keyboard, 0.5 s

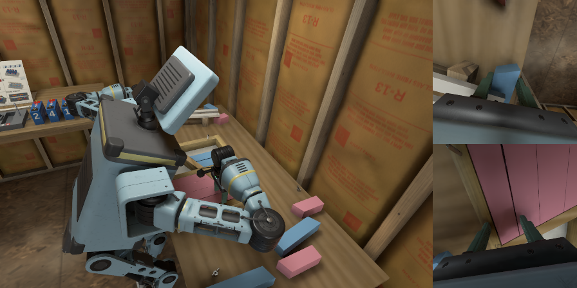R 46 771 694, 0 100 0, -40 0 92, 63. L -419 793 1270, 0 100 0, -95 0 -31, 49. Base. Camera 843, 2 59 81, 100 -4 0

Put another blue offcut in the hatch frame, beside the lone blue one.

R> a1 r25 L> a34 r8 s16 x2
